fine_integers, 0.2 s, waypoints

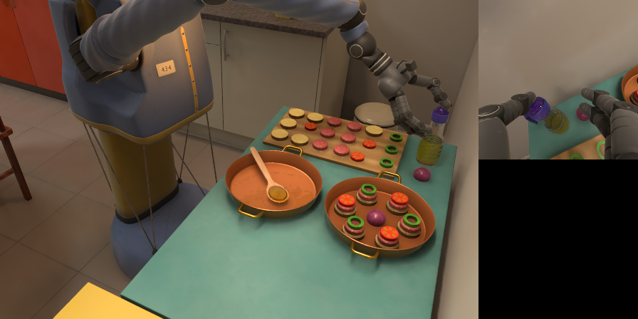R 934 173 174, 82 10 -56, -15 -91 -39, 81, tips 0 -53 177, 15 51 178, -15 51 178. Base. Camera 1136 -894 729, -51 63 -59, 78 62 0
93406,17292,17417,-25073,4627,-12939,8095,0,-5289,17668,1517,5051,17830,-1517,5062,17821,0,0,0

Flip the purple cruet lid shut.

92504,16958,17994,-25722,4453,-12584,7107,0,-4273,17619,1517,5019,17829,-1517,5140,17809,-2,-3,1
